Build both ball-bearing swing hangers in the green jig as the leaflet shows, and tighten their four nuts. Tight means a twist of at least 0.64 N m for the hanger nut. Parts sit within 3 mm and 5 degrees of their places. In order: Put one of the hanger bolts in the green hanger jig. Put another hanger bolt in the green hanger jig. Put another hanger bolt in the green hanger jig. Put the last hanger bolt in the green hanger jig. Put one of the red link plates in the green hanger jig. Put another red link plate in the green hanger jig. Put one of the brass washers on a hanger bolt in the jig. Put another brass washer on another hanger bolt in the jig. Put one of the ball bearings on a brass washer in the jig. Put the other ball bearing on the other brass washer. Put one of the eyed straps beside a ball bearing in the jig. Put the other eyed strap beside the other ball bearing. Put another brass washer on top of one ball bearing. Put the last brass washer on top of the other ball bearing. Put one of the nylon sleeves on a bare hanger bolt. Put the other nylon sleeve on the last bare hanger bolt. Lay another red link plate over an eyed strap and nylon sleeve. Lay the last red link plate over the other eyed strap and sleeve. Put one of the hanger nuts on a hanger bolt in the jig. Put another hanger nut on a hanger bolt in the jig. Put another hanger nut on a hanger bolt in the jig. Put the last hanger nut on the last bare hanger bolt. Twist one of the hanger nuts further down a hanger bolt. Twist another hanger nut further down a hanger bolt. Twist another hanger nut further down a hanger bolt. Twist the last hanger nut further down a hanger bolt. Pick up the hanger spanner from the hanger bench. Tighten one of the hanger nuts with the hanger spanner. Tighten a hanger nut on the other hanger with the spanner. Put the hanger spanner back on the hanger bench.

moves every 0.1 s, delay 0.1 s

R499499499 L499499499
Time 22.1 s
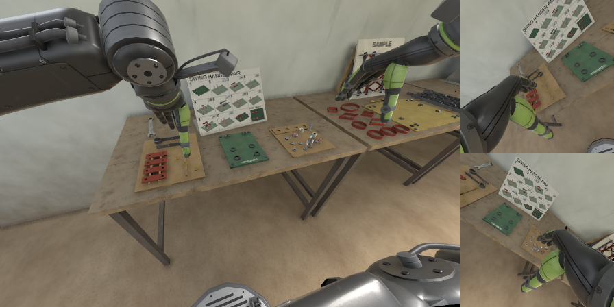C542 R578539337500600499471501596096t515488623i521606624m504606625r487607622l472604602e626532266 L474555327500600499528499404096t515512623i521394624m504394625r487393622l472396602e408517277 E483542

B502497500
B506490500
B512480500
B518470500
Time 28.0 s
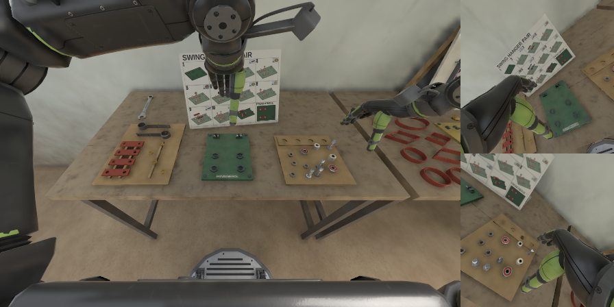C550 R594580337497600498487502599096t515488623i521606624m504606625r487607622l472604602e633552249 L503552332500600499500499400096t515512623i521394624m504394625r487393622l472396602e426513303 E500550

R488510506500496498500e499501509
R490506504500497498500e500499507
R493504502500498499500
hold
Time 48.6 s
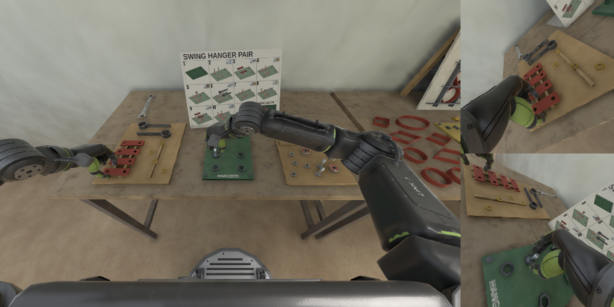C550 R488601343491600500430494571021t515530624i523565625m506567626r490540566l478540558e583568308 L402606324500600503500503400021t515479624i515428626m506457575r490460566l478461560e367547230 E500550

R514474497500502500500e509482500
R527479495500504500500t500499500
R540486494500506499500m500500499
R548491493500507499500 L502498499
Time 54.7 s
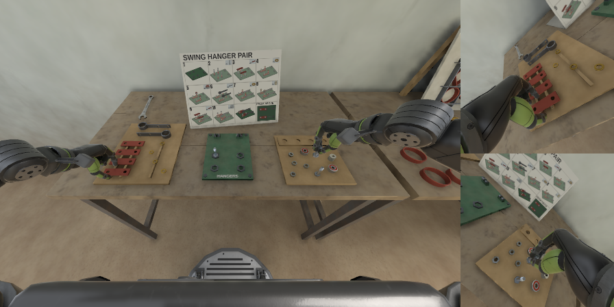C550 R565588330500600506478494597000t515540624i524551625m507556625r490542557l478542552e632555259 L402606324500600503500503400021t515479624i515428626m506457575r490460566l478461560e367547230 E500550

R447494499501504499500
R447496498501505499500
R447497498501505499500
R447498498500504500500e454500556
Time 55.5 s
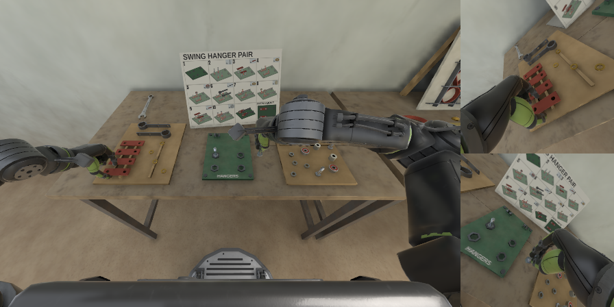C550 R515587329504600508492493599000t514541624i524552625m506556625r490543556l478542551e595554305 L402607324500600503500503400021t515479624i515428626m506457575r490460566l478461560e367548230 E500550

R447502498501504500500e442464524
R448504497500504500500e441466517
R450504497501504500500e441471511
R459507498501503500500e450481506
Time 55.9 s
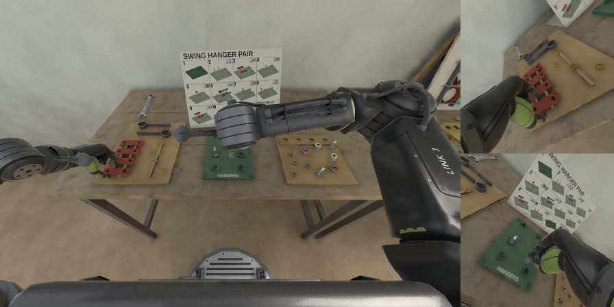C550 R496589328506599508498492600000t514541624i523552625m505556625r490543556l478542551e570539313 L402606324500600503500503400021t515479624i515428626m506457575r490460566l478461560e367547230 E500550

R471511499500502500500e465497504
R485517499e481508503
R496522499e491512502
R501522499t501504499i499497499m501497499r500500501
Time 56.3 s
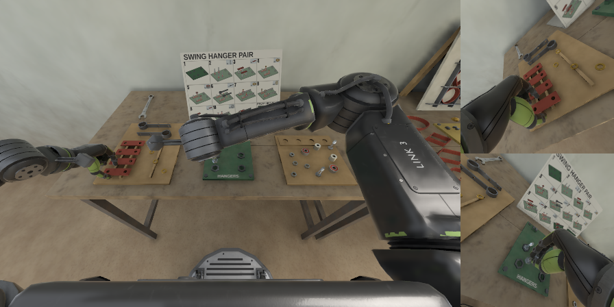C550 R487597328506599508500492600000t514541624i523552625m505556625r490543556l478542551e560541315 L402607324500600503500503400021t515479624i515428626m506457575r490460566l478461560e368547230 E500550

R501519499l501499501
R500512499r500500502
R500503499
hold
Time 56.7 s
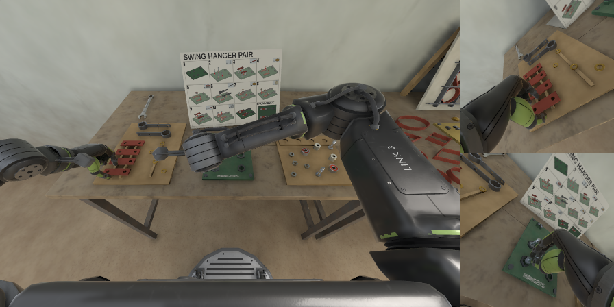C550 R487602328506600508500492600000t514541624i524552625m506556626r490543558l479541552e559544315 L402607324500600503500503400021t515479624i515428626m506457575r490460566l478461560e368547230 E500550

hold
hold
hold
R502499499
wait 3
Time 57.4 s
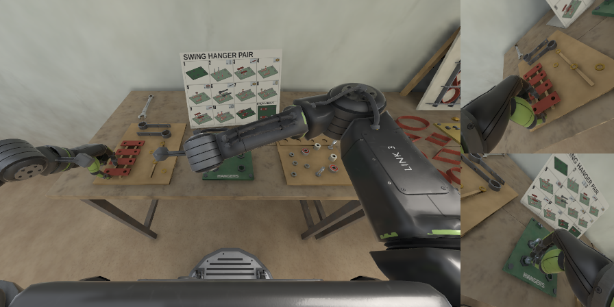C550 R487602328506600508500492600000t514541624i524552625m506556626r490543558l479541552e560544315 L402607324500600503500503400021t515479624i515428626m506457575r490460566l478461560e368547230 E500550

R501499499501497500500
R501500499501493500500
R501500499500491500500
R501500499500490501500
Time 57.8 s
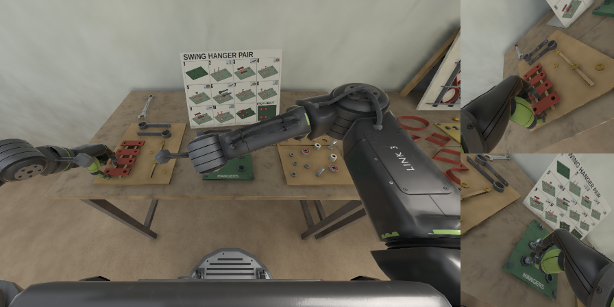C550 R487603328505599509489491599000t514541624i524552625m506556626r490543558l479541552e562544315 L402607324500600503500503400021t515479624i515428626m506457575r490460566l478461560e368547230 E500550

R501500499500490501500
R501500499500491500500
R501500499500491500500
R501500499500492500500
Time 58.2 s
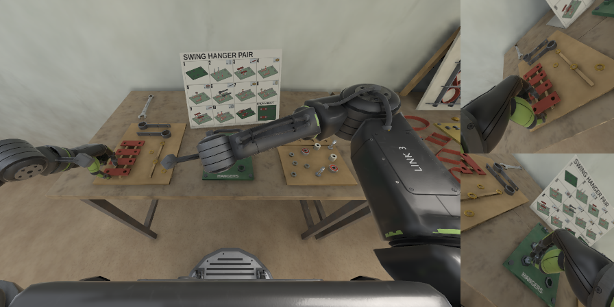C550 R487603327503599510475491597000t514541624i524552625m506556626r490543558l479541552e567545314 L402607324500600503500503400021t515479624i515428626m506457575r490460566l478461560e367547230 E500550

R501501500
R501502500
R501502500500500501500
R501502500
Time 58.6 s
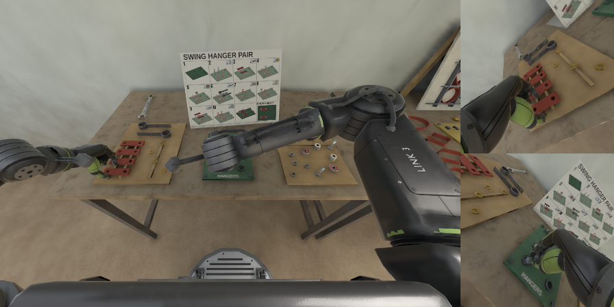C550 R487604328502599510473491596000t514541624i523552625m506556626r490543558l479541552e568545314 L402607324500600503500503400021t515479624i515428626m506457575r490460566l478461560e368547230 E500550

R502503500t502506498i499496499m500496498
R502504500t502507498r500500499
Rm500495498l500501499e498498500
Ri499496498r499500498
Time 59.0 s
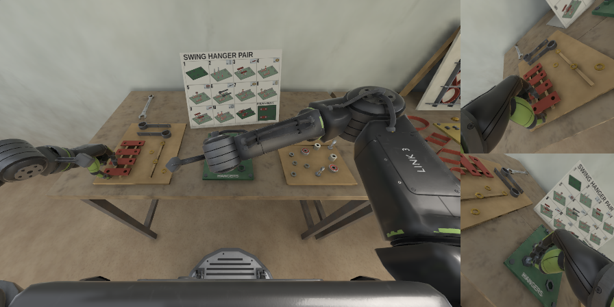C550 R487604328502599510473491596000t514541624i524551626m506555625r490542557l478541552e568545315 L402606324500600503500503400021t515479624i515428626m506457575r490460566l478461560e367547230 E500550

hold
Rt501508497
R502503499
R501498499
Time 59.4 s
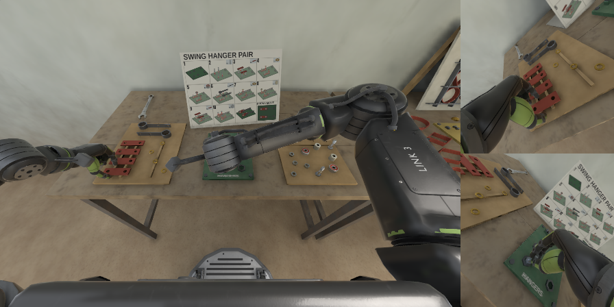C550 R487604328502599510473491596000t514541624i524551625m507556625r489542556l478542551e568544314 L402606324500600503500503400021t515479624i515428626m506457575r490460566l478461560e367547230 E500550

R500491498t501506498i499497499m499496498r500501500
R500491498t501505499m500497499r500500501
Rl500499501
Ri499497499
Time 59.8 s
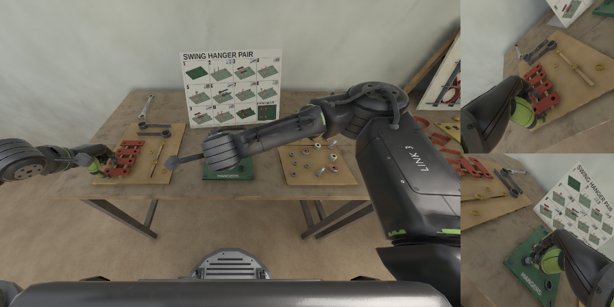C550 R487602327502599510473491596000t514541624i524551625m506556626r490542557l478541552e568543314 L402606324500600503500503400021t515479624i515428626m506457575r490460566l478461560e367547230 E500550

Rr500500501
R501499499
R501500499501500500500
R501501498502500500500
R501502498502500500500
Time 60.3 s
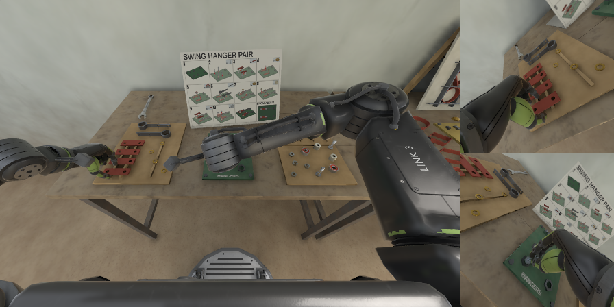C550 R487603327503599511473490596000t514541624i524551625m507556626r490542558l478541552e568544314 L402606324500600503500503400021t515479624i515428626m506457575r490460566l478461560e367547230 E500550

R501502500
R501502500
R501502500
hold
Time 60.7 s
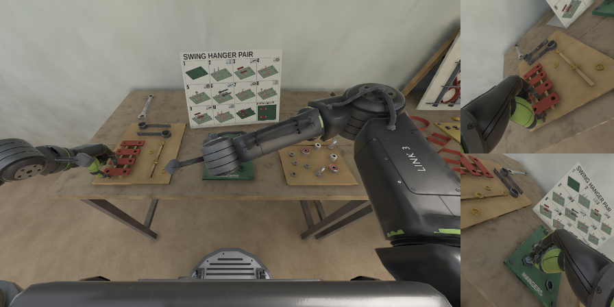C550 R487604327503599512473489596000t514541624i524551625m507556626r490542558l478541552e567544314 L402606324500600503500503400021t515479624i515428626m506457575r490460566l478461560e367547230 E500550

R501501499
hold
hold
hold
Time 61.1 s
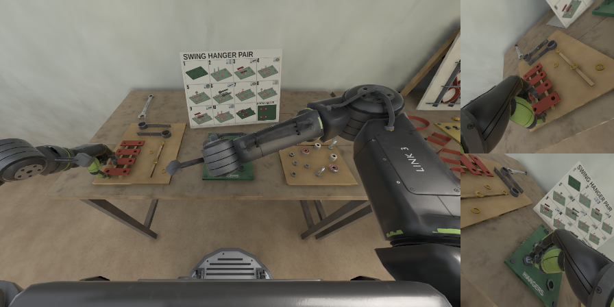C550 R487604327503599512473489596000t514541624i524551625m507556626r490542558l478541552e567545314 L402606324500600503500503400021t515479624i515428626m506457575r490460566l478461560e367547230 E500550

R501500499
R501501499l501500501
Rt501501499i499501500m500499499r500500502
Rt501494500i500508500m500504499r500498504l500500503
Rt501489500i501511500m500508499r500498507l500499503
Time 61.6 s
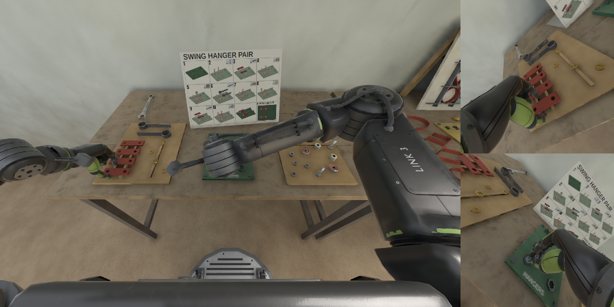C550 R487605327502599512473489596003t515539624i524555625m506559625r490541561l478541554e567545314 L402606324500600503500503400021t515479624i515428626m506457575r490460566l478461560e367547230 E500550

Rt500489501i500513500
Ri499511500m500505500r500499504l500500502
R501499500t500497500i499508500m500503500r500500502l500500502
Ri500501500m500501500
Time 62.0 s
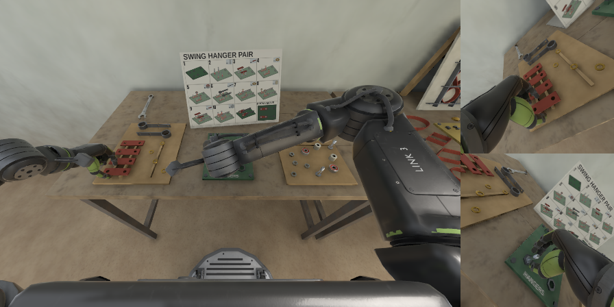C550 R487605327503599512473489596022t515530625i524567625m506566625r490540566l478540557e567545314 L402606324500600503500503400021t515479624i515428626m506457575r490460566l478461560e367547230 E500550

R501497500i500498500m500499500l501500502
R501486499
R503474499t500499500i500499500m500500501l501500501
R517475498m500501500l500499501e518482495
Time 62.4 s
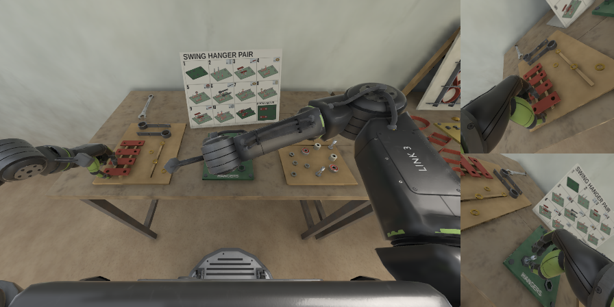C550 R488598327502599512473489596021t515529624i524565625m506565626r490540566l479540559e568542314 L402606324500600503500503400021t515479624i515428626m506457575r490460566l478461560e368547230 E500550

R534481497499498500500
R547488496499497501500t500499500
R553492496499497501500
R554494496499497500500l501500500e557498472
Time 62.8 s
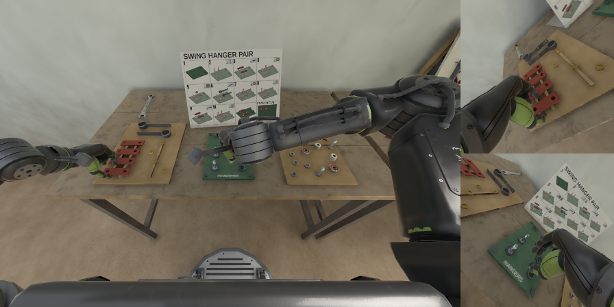C550 R508593326501599511470490595022t515528624i524565625m506566625r490540566l478539559e589539307 L402606324500600503500503400021t515479624i515428626m506457575r490460566l478461560e367547230 E500550

R553495496499497500500e555500466
R553496496498498500500e555503460
R553498496498497500500e553506453
R554499496499497500500e550508446
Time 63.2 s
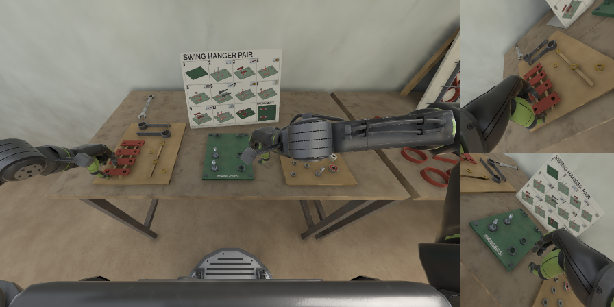C550 R531592324500600509466492593022t515528624i524565625m506566625r490540566l479539559e614540289 L402607324500600503500503400021t515479624i515428626m506457575r490460566l478461560e367547230 E500550

R554499496499497500500
R554500496499497500500
R554502496499497501500
R553504497498498501500
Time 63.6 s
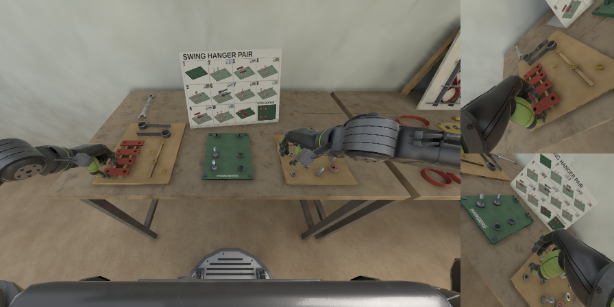C550 R554593323499600508462492592022t515528624i524565625m506566625r490540566l479539559e630546262 L402606324500600503500503400021t515479624i515428626m506457575r490460566l478461560e367547230 E500550

R553504497498498500500
R552504497499497500500
R548506498499497500500
R533511499
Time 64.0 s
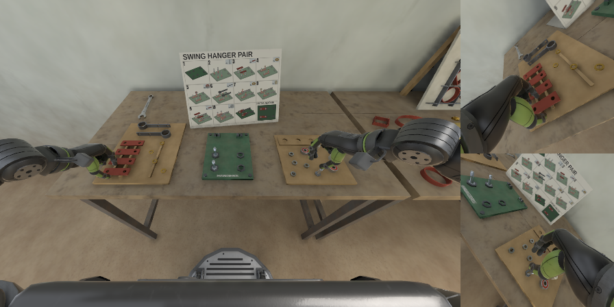C550 R575595322498600506459493591022t515528624i524565625m506566625r490540566l479539559e635551240 L402606324500600503500503400021t515479624i515428626m506457575r490460566l478461560e367547230 E500550

R518514499
R507510500
hold
R500499501500499500500
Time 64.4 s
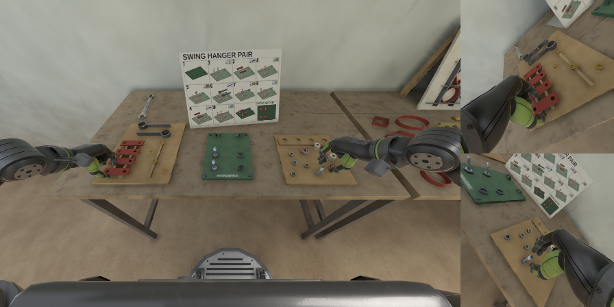C550 R578599322498600506458494591022t515528624i524565625m506566625r490540566l479539559e635552236 L402606324500600503500503400021t515479624i515428626m506457575r490460566l478461560e367547230 E500550

hold
R500499500
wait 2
R499500501
hold
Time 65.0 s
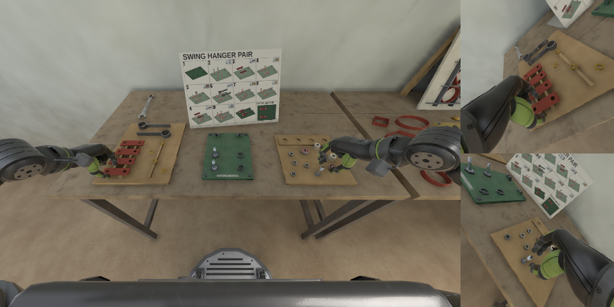C550 R578599322498600506458494590022t515528624i524565625m506566625r490540566l479539559e635552236 L402606324500600503500503400021t515479624i515428626m506457575r490460566l478461560e367547230 E500550

hold
hold
R498507502
R497514503
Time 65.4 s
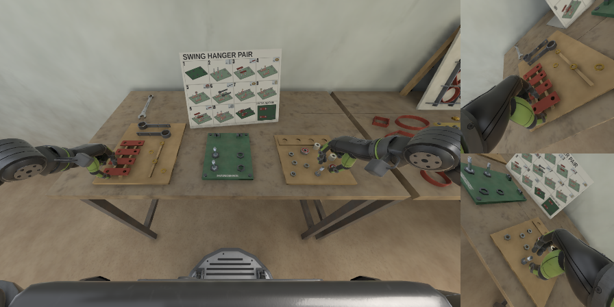C550 R578600322498600506458494590022t515528624i524565625m506566625r490540566l479539559e635552237 L402606324500600503500503400021t515479624i515428626m506457575r490460566l478461560e367547230 E500550

R498516502
R499513501
R500507500
hold
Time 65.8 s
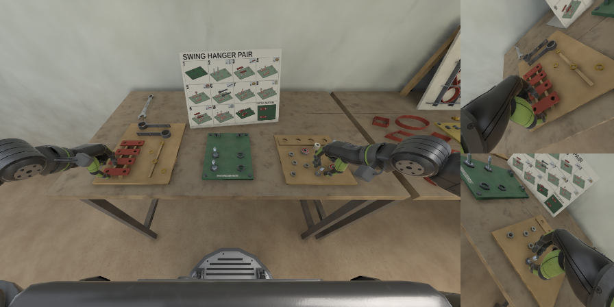C550 R577605323498600506458494590022t515528624i524565625m506566625r490540566l479539559e635552238 L402606324500600503500503400021t515479624i515428626m506457575r490460566l478461560e367547230 E500550

hold
R500500500t500505500i500496500m500495500
hold
Ri500496500m500495500
Rt500504500i500495500m500495500
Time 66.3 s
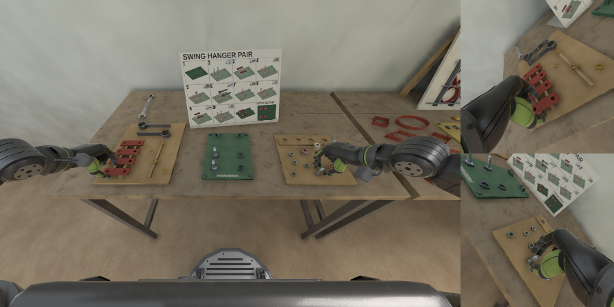C550 R577606323498600506458494590014t515532624i524562625m506562625r490540566l479539559e635552238 L402606324500600503500503400021t515479624i515428626m506457575r490460566l478461560e367547230 E500550

Rt500504500m500495500
Rt500504500i500495500m500495500
Rt500504500i500495500m500495500
Rt500504500i500495500m500495500
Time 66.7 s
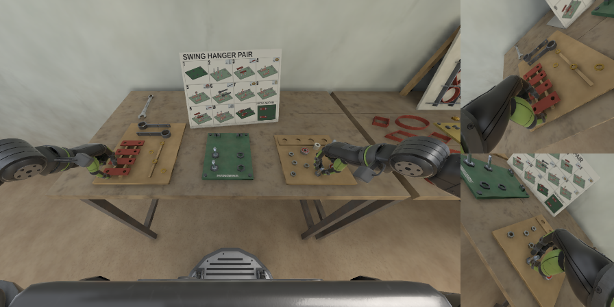C550 R577606323498600506458494590005t515536624i524557625m506556625r490540566l479539559e635552238 L402606324500600503500503400021t515479624i515428626m506457575r490460566l478461560e367547230 E500550

Rt499500500i500495500m500500499
Rt500503499i499499500m500498499
Rt500508497i499498499m500496498r500500498l500500498
Rt500507498i499500499m500496499r500500497
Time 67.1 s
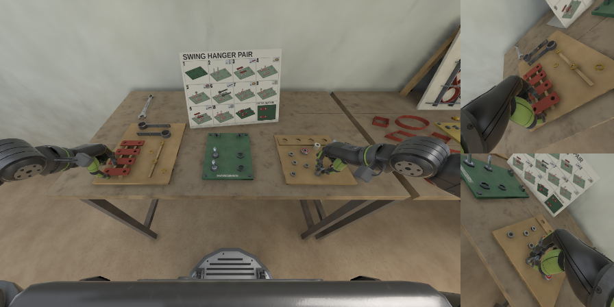C550 R577606323498600506458494590002t515537624i524553626m507555626r490540566l479539559e635552238 L402606324500600503500503400021t515479624i515428626m506457575r490460566l478461560e367547230 E500550

Rt500507498i500498499m499495498l500500497
Rr500500497
Rr500500497l501501498
Rl501501498
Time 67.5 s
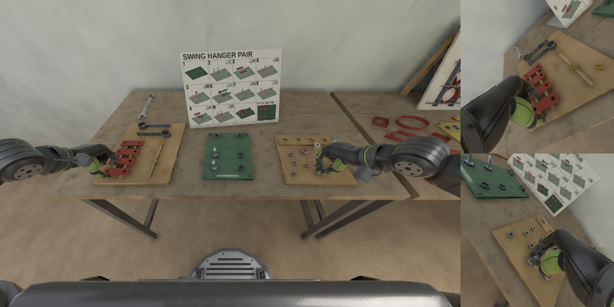C550 R577606323498600506458494590000t516538624i524553625m506554625r490540563l479539556e635552238 L402606324500600503500503400021t515479624i515428626m506457575r490460566l478461560e367547230 E500550

Rr500501497l500501498
R500497500
R497485501
R491473504500499500500
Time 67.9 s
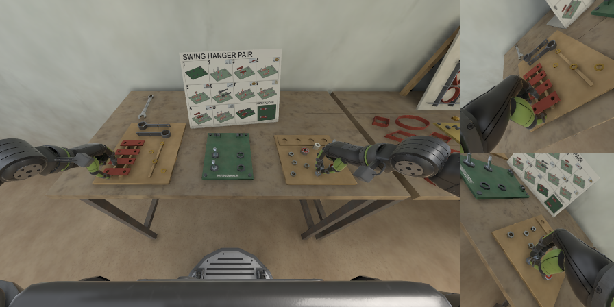C550 R576601323498600506458494590000t516538624i524553625m506554625r490541560l478541554e635552238 L402606324500600503500503400021t515479624i515428626m506457575r490460566l478461560e367547230 E500550

R475476508500496500500
R459487513500494500500
R452494515500493500500e491488551 Le501500500
R451496516500492500500e487485551
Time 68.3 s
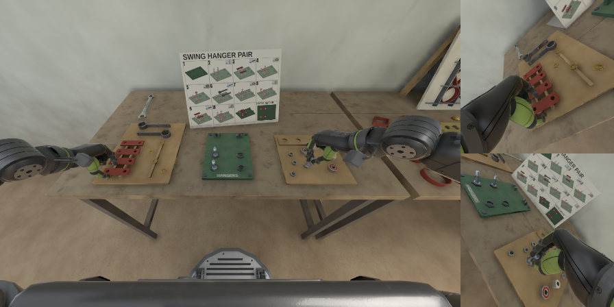C550 R561597327498600506451494587000t516538624i524553625m506554625r490541560l478541554e633549254 L402606324500600503500503400021t515479624i515428626m506457575r490460566l478461560e367547230 E500550

R452496515501492500500e483489550
R453499514501493501500e479494548
R453500514501493501500e476492546
R452501514501492500500t499506498i499497499r500501499l500500499e473493545
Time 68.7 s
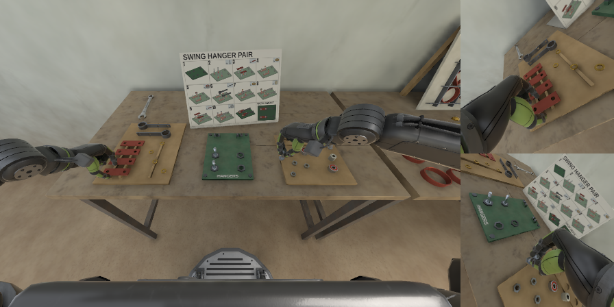C550 R540596334497600506441493580000t516538624i524553625m506554625r490541559l478541554e624544276 L402606324500600503500503400021t515479624i515428626m506457575r490460566l478461560e367547230 E500550

R452501514501492500500t499507498r500501498
R452503514501493501500t499506498l500501498
R455504514501493501500t499507498r500501498
R459506512501493501500t500508498i499497499m500495498
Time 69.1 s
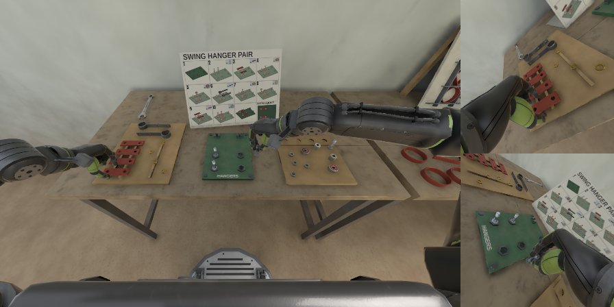C550 R517598341496600506431493572000t515539624i524553625m506554625r490542557l478541552e610543294 L402606324500600503500503400021t515479624i515428626m506457575r490460566l478461560e367547230 E500550

R473510508
R487513504500498500500r500501499
R497508501t499506498m500496498
R500502499t499504498i499497499
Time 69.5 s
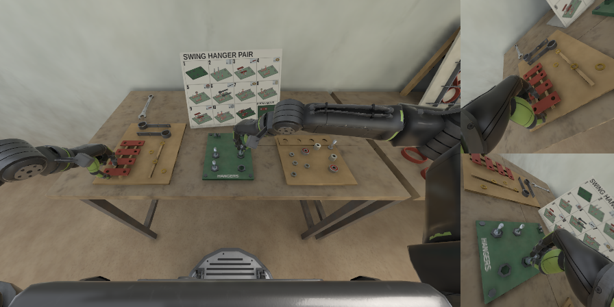C550 R511602343496600506429493570000t515539624i524553625m506554626r490543556l478542552e603546299 L402606324500600503500503400021t515479624i515428626m506457575r490460566l478461560e367547230 E500550

R501499499501500501500r500499501
Rt499505498i499498499l501499501
Rr500499502
hold
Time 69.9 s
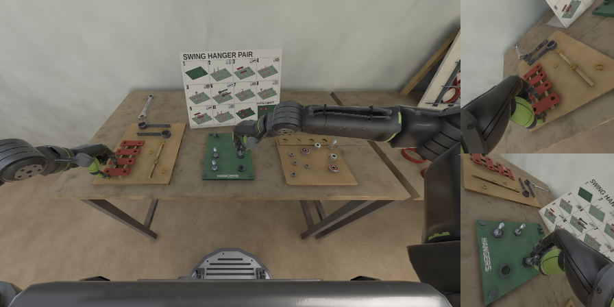C550 R510602343495600506429492570000t515538624i523553625m506554625r490542558l479541553e603546299 L402606324500600503500503400021t515479624i515428626m506457575r490460566l478461560e367547230 E500550

hold
R502499499
R503498498
hold
hold
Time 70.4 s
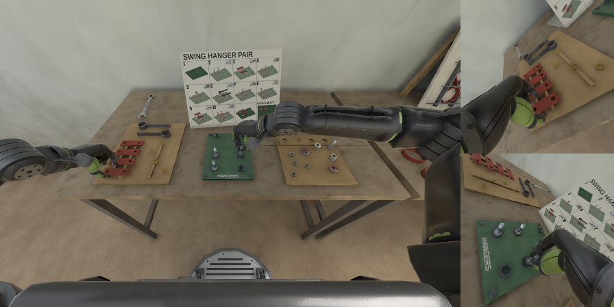C550 R511602342495600506429492570000t515538624i523553625m506554625r490542558l479541553e604546299 L402606324500600503500503400021t515479624i515428626m506457575r490460566l478461560e367547230 E500550

hold
R500500500500503500500
R500501500499506499500e496496503
R500501500499507499500
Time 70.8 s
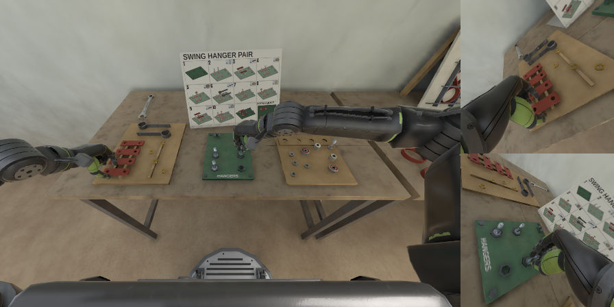C550 R511602343496600506432493573000t515538624i523553625m506554625r490542558l479541553e603546300 L402606324500600503500503400021t515479624i515428626m506457575r490460566l478461560e367547230 E500550

R500500500500507500500
R500500499
R501501499
R502502500
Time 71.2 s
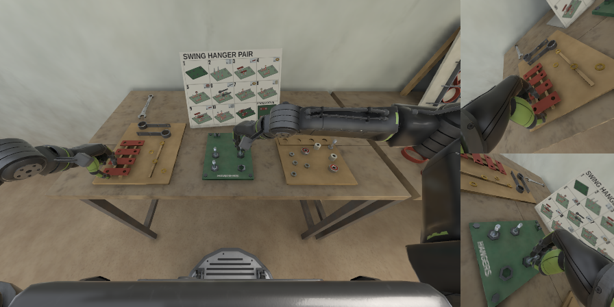C550 R511603343496600506437493577000t515538624i523553625m506554625r490542558l479541553e602546300 L402606324500600503500503400021t515479624i515428626m506457575r490460566l478461560e367547230 E500550

R501502500
R501502500
R501502499
hold
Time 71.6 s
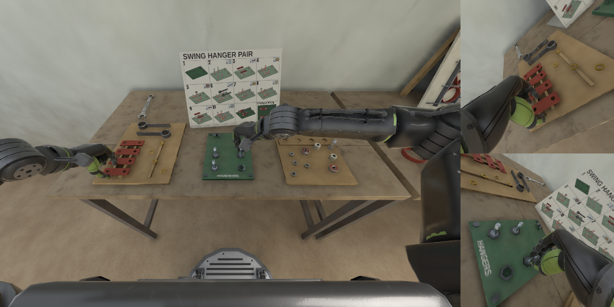C550 R511604343496600506437493577000t515538624i523553625m506554625r490542558l479541553e602547300 L402606324500600503500503400021t515479624i515428626m506457575r490460566l478461560e367547230 E500550

hold
hold
R501500499
R501501499t499504499i500499500m500497499
Rt500501500m500499500
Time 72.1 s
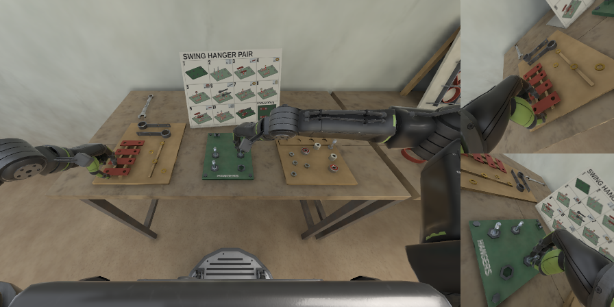C550 R511605343496600506437493577000t515538624i523553625m506554625r490542558l479541553e602547300 L402606324500600503500503400021t515479624i515428626m506457575r490460566l478461560e367547230 E500550

Rt500499500i500501500m500501500
Rt500497500i500503500m500503500
Rt500495500i500505500m500505500
Rt500491500i501511500m500511500r500500502l500499502
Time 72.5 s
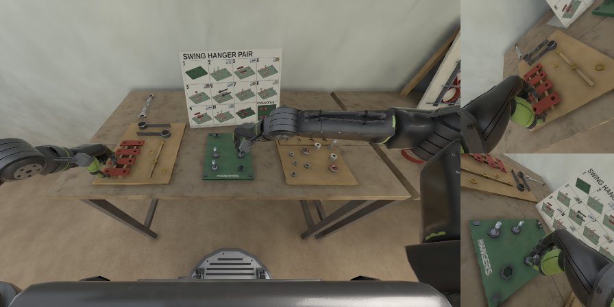C550 R511605343496600506437493577004t515536624i524555625m506556626r490542558l479541553e602547300 L402606324500600503500503400021t515479624i515428626m506457575r490460566l478461560e367547230 E500550

Rt500494500i500509500
Ri500506500m500505500r500497504l500499505
Rr500498504
Rl500500504
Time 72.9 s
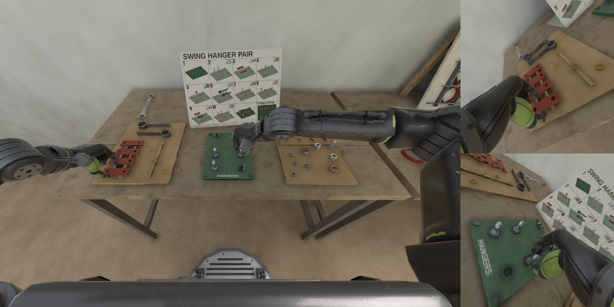C550 R511605343496600506437493577020t515530624i524564625m506565626r490540562l478539556e602547300 L402606324500600503500503400021t515479624i515428626m506457575r490460566l478461560e367547230 E500550

R500497500r500500502
R501485499r500500502
R504474499t500499500i500501500m500501500
R517474501500502500500r500500502
